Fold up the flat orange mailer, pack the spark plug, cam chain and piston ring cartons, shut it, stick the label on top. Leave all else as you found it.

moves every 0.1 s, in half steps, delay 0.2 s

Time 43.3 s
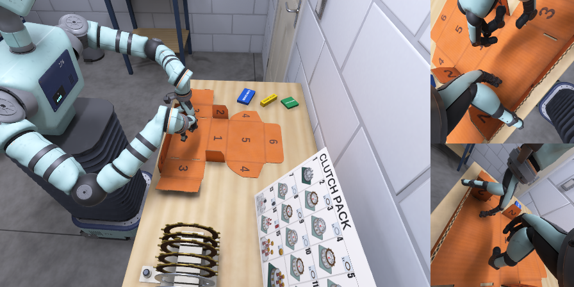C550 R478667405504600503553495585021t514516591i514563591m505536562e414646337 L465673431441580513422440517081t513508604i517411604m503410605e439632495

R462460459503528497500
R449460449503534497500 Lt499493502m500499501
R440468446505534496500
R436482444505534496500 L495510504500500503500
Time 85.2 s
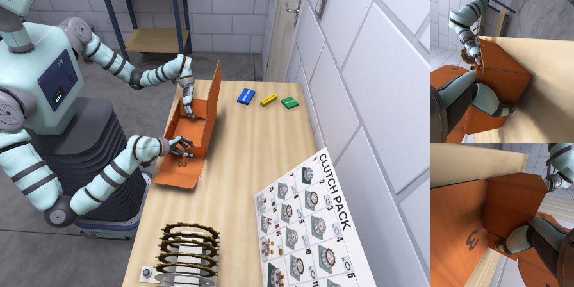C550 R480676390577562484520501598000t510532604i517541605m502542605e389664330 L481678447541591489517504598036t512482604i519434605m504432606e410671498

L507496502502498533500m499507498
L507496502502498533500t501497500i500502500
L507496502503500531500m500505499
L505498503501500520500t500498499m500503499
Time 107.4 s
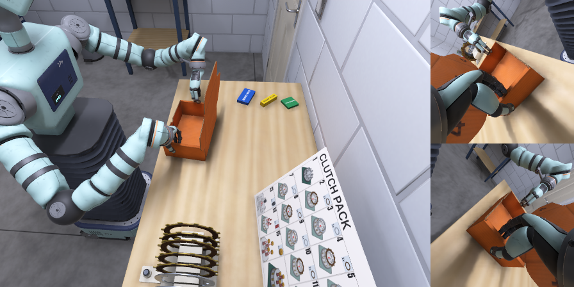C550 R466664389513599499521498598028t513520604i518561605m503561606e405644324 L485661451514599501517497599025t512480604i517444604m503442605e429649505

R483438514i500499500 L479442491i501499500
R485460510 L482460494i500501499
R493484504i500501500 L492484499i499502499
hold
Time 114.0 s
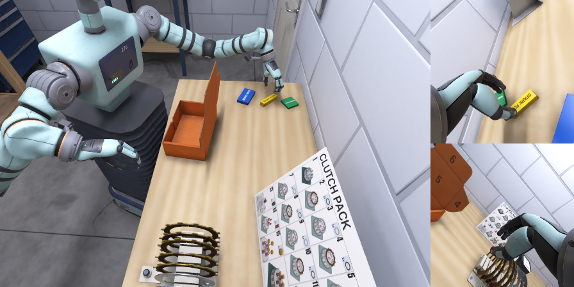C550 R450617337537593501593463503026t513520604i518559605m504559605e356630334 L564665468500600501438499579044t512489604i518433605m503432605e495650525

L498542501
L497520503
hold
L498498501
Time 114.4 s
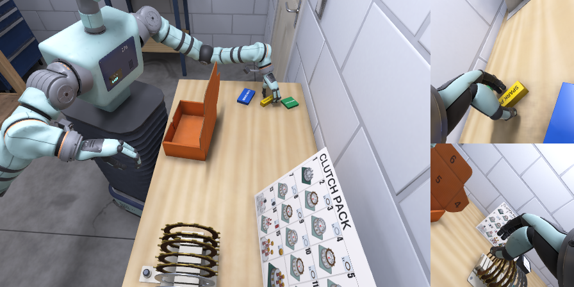C550 R450617337537593501593463503026t513520604i518559605m504559605e356630334 L563679468500600500439500579044t512489604i518433605m503432605e491655524

Lt500497500i500503500m500503500
Lt500494500i500505500m500505500
L498496501i500505500m500505500
Lt500495500i500505500m500505500
Lt500496500i500506500m500505500
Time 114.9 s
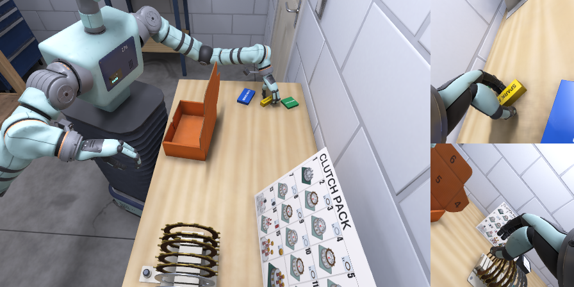C550 R450617337537593501593463503026t513520604i518559605m504559605e356630334 L563680468500600500439500579037t512486604i518436606m503436605e491656524

Lt500496500i500506500m500505500
Li500506500m500505500
Lt500496500i500506500m500505500
Lt500496500i500506500m500505500
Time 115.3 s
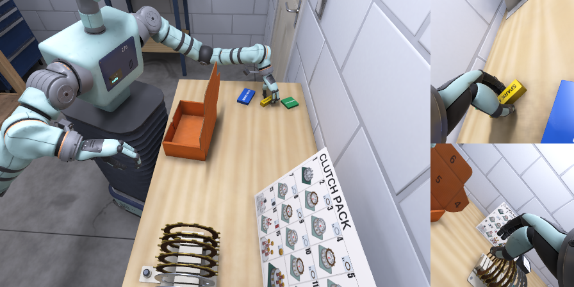C550 R450617337537593501593463503026t513520604i518559605m504559605e356630334 L563680468500600500439500579027t512481604i518443606m503442605e491656524

Lt500496500i500506500m500505500
Lt500501500i500501499m500505500
Lt501497500i500503499m500501500
Lt501492498i500505498m500501499
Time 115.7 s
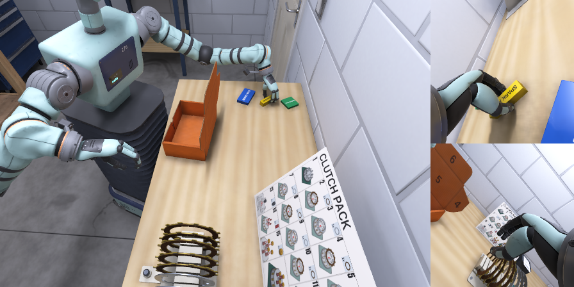C550 R450617337537593501593463503026t513520604i518559605m504559605e356630334 L563680468500600500439500579020t512480605i518447606m503447606e491656524

Lt501488497i500507498
Lm500502498
Lt501489498i499508498m500503499
Lt501490498m500504499
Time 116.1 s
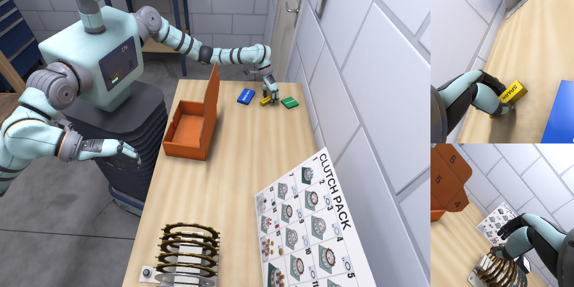C550 R450617337537593501593463503026t513520604i518559605m504559605e356630334 L563680468500600500439500579019t513479604i518448605m503446605e491656524

hold
hold
L498474501
L498446501
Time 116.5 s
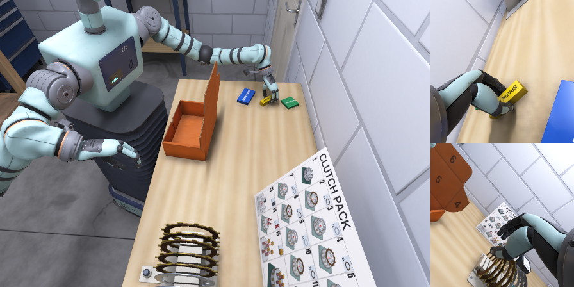C550 R450617337537593501593463503026t513520604i518559605m504559605e356630334 L563680468500600500439500579019t512479604i518448606m503447605e491656524

L498422501
L495406504500502500500e526464496
L482400507500512500500
L465406511500524500500
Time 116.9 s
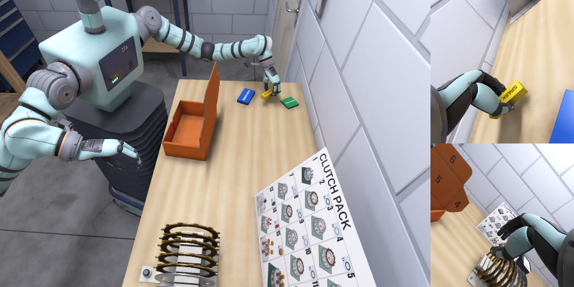C550 R450617337537593501593463503026t513520604i518559605m504559605e356630334 L563668468500600500439500579019t512479604i518448606m503447605e494652525

L439432518500530500500
L416456525501530502500
L404478529500530503500
L401492529500532503500e469514556
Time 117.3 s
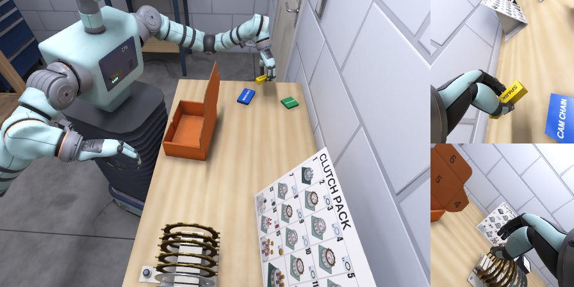C550 R450617337537593501593463503026t513520604i518559605m504559605e356630334 L554651470501600500454500589019t512479604i518448606m503447605e497645529

L400498531500532503500e465514551
L398500529500532503500e463510555
L398500529500532503500e462504554
L398500529500530503500e462502551
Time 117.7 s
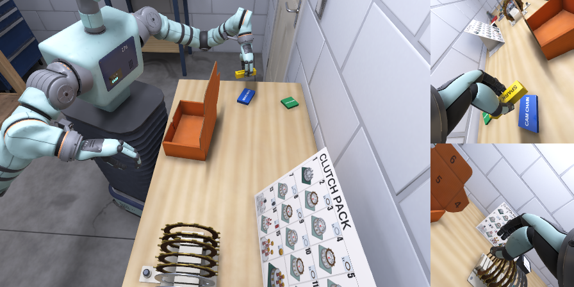C550 R450617337537593501593463503026t513520604i518559605m504559605e356630334 L532649477501600500475500597019t512479604i518448606m503447605e490647542

L398498529500530503500e461500549
L399498526500532503500e461500544
L400498515500532503500e468500533
L401500498500530503500e480500520
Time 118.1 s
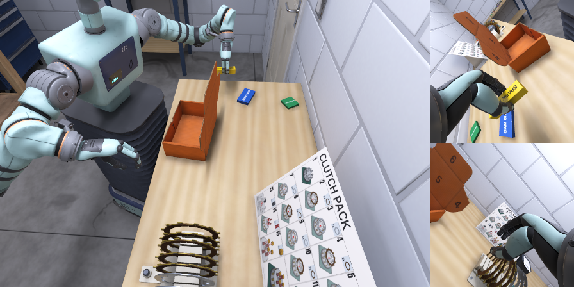C550 R450617337537593501593463503026t513520604i518559605m504559605e356630334 L511649483501600500498500600019t512479604i518448606m503447605e481648554

L418500465500524503500e509502492
L437498433500516503500e537502460
L456498411e553504433
L469496403e557504416
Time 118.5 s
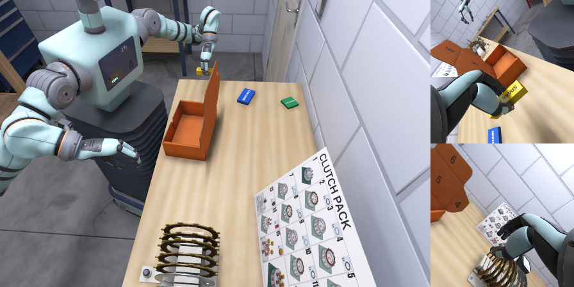C550 R450617338537593501593463503026t513520604i518559605m504559605e356630334 L492649479501600500517500599019t512479604i518448606m503447605e478648558

L474496399e557504407
L475496400e549506400
L475496400e538506397
L477496399e528504394
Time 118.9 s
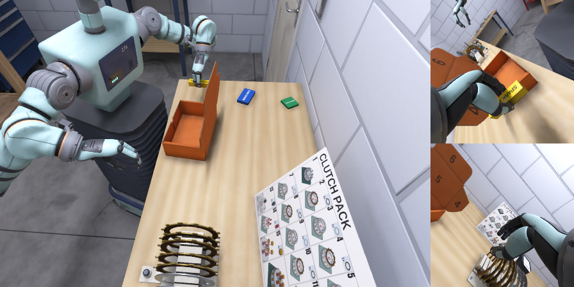C550 R450617337536593501593464503026t513520604i518559605m504559605e356630334 L485649458500600501519499598019t512479604i518448606m503447605e490648541

L477498399e520504394
L477498399e511504393
L477496399e502502395
L478496400e495500399
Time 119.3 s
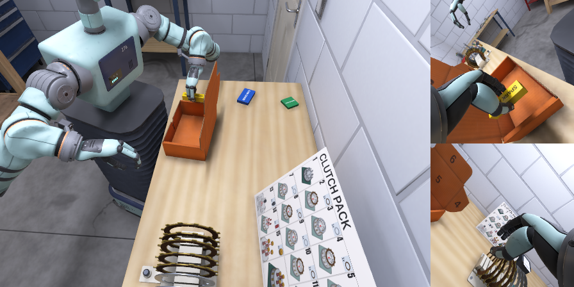C550 R450617337536593501593463503026t513520604i518559605m504559605e356630334 L480649436500600501519499598019t512479604i518448606m503447605e497648518

L476500402e486502404
L476508407e478506413
L482522433e472516443
L490532464e474526472
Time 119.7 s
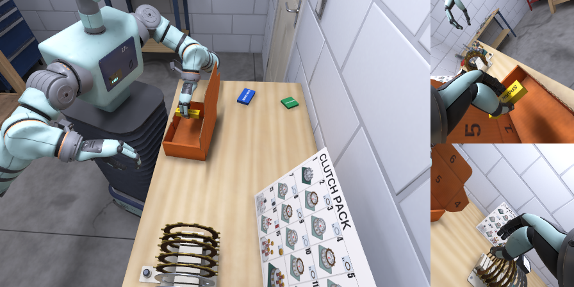C550 R450617337537593501593463503026t513520604i518559605m504559605e356630334 L476650414500600501519499598019t512479604i518448606m503447605e497647496

L495522485e481522490
hold
hold
hold
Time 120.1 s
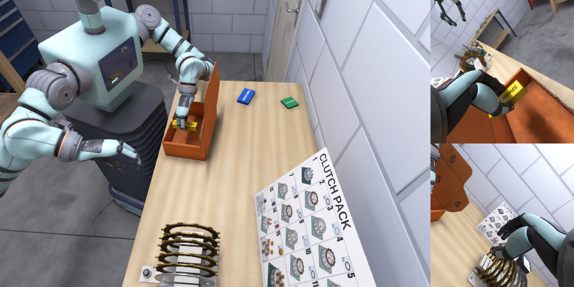C550 R450617337537593501593463503026t513520604i518559605m504559605e356630334 L474655406500600500519500598019t512479604i518448606m503447605e492651488

L497530503t500490498
L497564503
L498582504
L498586504e453558522
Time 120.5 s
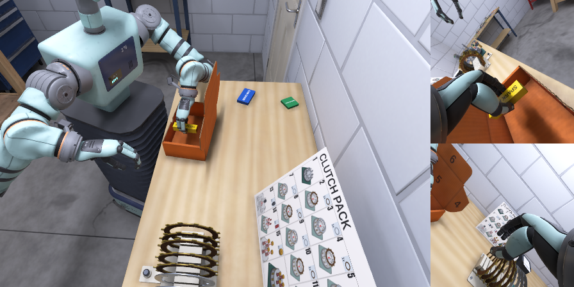C550 R450617337537593501593463503026t513520604i518559605m504559605e356630334 L474660406500600500519500598019t512479605i518448606m503447605e491653489

L497572503e458546515
L498548501e474528509
L498522501
hold
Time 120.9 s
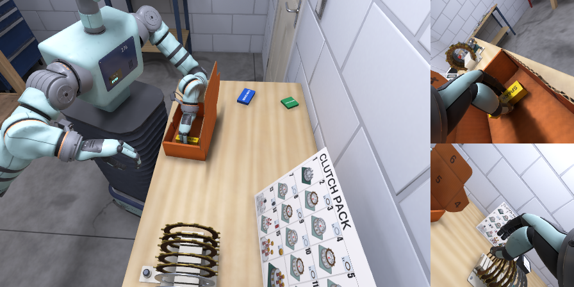C550 R450617337537593501593463503026t513520604i518559605m504559605e356630334 L474677406500600500519500598019t512479605i518448606m503447605e482665494

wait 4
L501496504
hold
hold
hold
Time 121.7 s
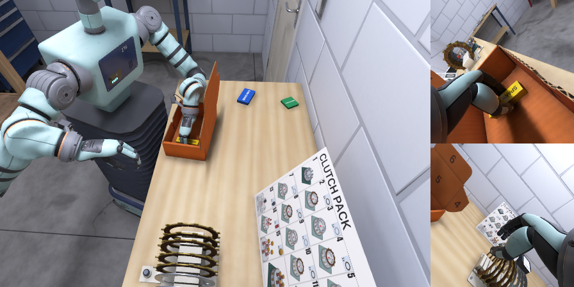C550 R450617337537593501593463503026t513520604i518559605m504559605e356630334 L474679406500600500519500598019t512479605i518448606m503447605e481666495

Lt501494499i500503499m500502499
Lt501500500i500501500m500501500
Lt500501500i500499500m500499500
L500498503t500502500i500498500m500498500
Lt500502500i500498500m500497500
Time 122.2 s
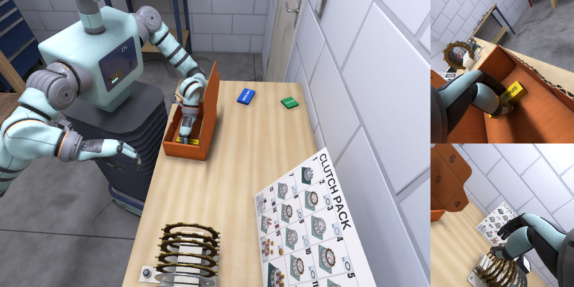C550 R450617337537593501593463503026t513520604i518559605m504559605e356630334 L474679406500600500519500598020t512480605i518448606m503447605e481666495

Lt500503500i500497500m500497500
Lt500504500i500493500m500494500
Lt500501500
Lt501499500
Lt501498500
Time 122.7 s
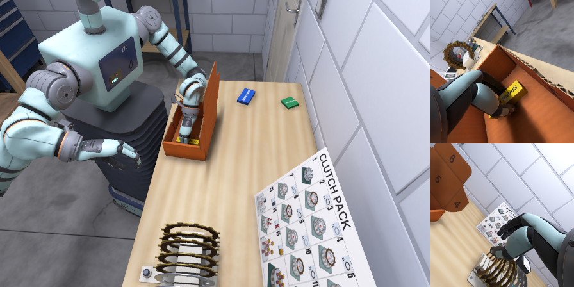C550 R450617337537593501593463503026t513520604i518559605m504559605e356630334 L474679406500600500519500598027t512483605i518444606m503443605e481666495

L498488501
L498474501
L500456503
L500442503
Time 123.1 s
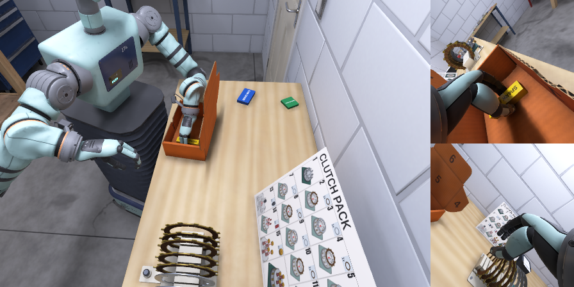C550 R450617337537593501593463503026t513520604i518559605m504559605e356630334 L474678406500600500519500598030t513483605i518439606m503439605e481666494

L497440503t500504500i500496500m500495500
L500450503t500510500i500490500m500490500
L500452503t500515500i500485500m500485500e517474486
L500444503t500518500i500482500m500483500e520468483
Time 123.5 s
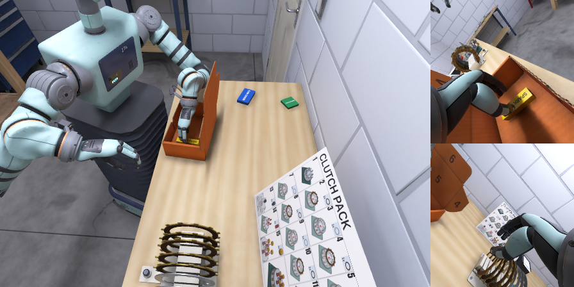C550 R450617337537593501593463503026t513520604i518559605m504559605e356630334 L474668406500600500519500598031t513483605i518439606m503439605e486660492

L498432504t500516500i500485500m500485500e527456482
L499426508i500491499e534448484
L503428519e533448495
L506436534e532454512
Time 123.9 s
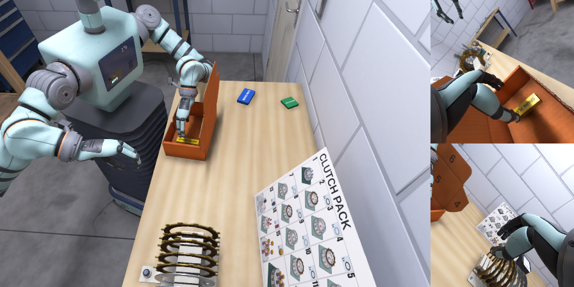C550 R450617337537593501593463503026t513520604i518559605m504559605e356630334 L474656406500600500519500598069t512501605i518419606m503420606e491652489

L507448552e530464532
L509468566e525480550
L513482573e518492561
L515492576e510500567
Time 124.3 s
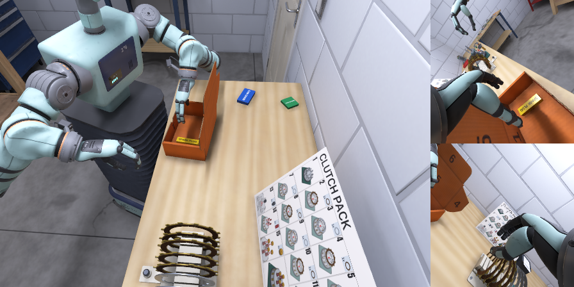C550 R450617337537593501593463503026t513520604i518559605m504559605e356630334 L475642413500600500519500598077t512506605i518416605m503416606e499642492

L514498578e506502571
L513498576e500502574
L513498576e496504575
L514500578e491504576
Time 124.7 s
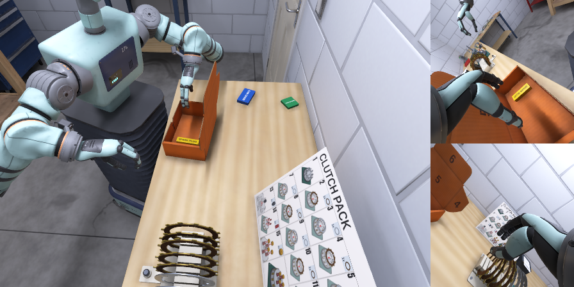C550 R450617337537593501593463503026t513520604i518559605m504559605e356630334 L478640429500600499519501598077t512506605i518416605m503416606e502642506

L514502578e487504577
L514500578e483502578
L514498578e479500576
L513500576e473500576
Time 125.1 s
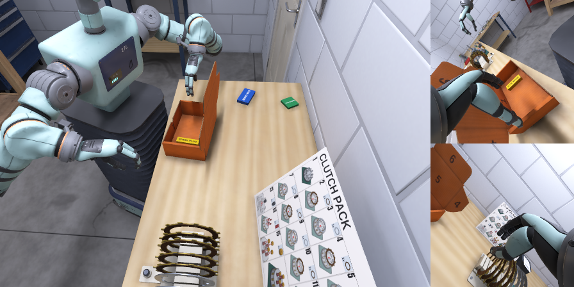C550 R450617337537593501593463503026t513520604i518559605m504559605e356630334 L481640445500600499519501598077t512506605i518416605m503416606e500642523

L515500576503492500500e467498578
L515498576503476500500e460496582
L523500573501466502500e454496579
L534500568500464500500e453498572
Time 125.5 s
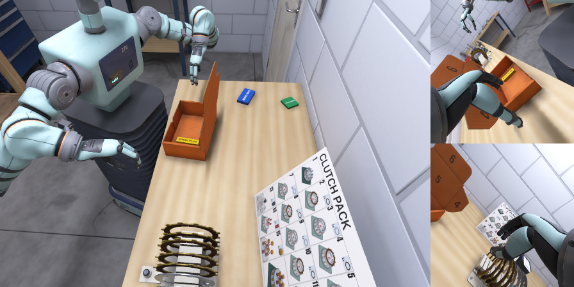C550 R450617337537593501593463503026t513520604i518559605m504559605e356630334 L485640462500600500516500599078t512506605i518416605m503416606e494642540

L547500557500462500500e461498552
L559500541503462500500e475498532
L569498525502462499500
L573498511502462499500
